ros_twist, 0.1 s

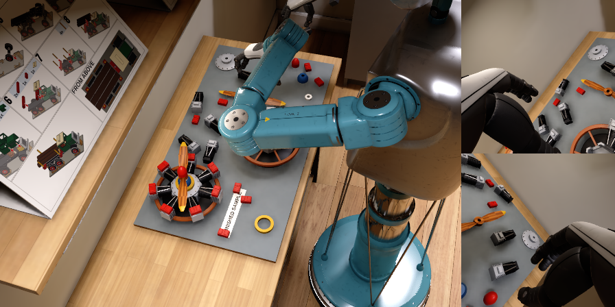R 503 -283 214, -1 0 -100, 88 47 -1, 38, tips 15 20 124, 21 73 125, 4 73 125. L 438 63 320, 0 0 -100, -100 0 0, 96, tips 15 12 123, 21 -106 124, 4 -106 125. Base. Camera -154 969 1427, 37 -46 -81, -83 -55 -7

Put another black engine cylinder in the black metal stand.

right_twist: {linear: {x: 0.000, y: 0.000, z: 0.000}, angular: {x: 0.00, y: 0.00, z: 0.00}}
right_gripper: {position: 0.038}
right_thumb: {thumb_x: 0.000, thumb_y: 0.000, thumb_z: 0.000}
right_index: {index_x: 0.000, index_y: 0.000, index_z: 0.000}
right_middle: {middle_x: 0.000, middle_y: 0.000, middle_z: 0.000}
left_twist: {linear: {x: 0.000, y: 0.000, z: 0.000}, angular: {x: 0.00, y: 0.00, z: 0.00}}
left_gripper: {position: 0.096}
left_thumb: {thumb_x: 0.000, thumb_y: 0.000, thumb_z: 0.000}
left_index: {index_x: 0.000, index_y: 0.000, index_z: 0.000}
left_middle: {middle_x: 0.000, middle_y: 0.000, middle_z: 0.000}
cmd_vel: {linear: {x: 0.047, y: -0.098}, angular: {z: -0.04}}
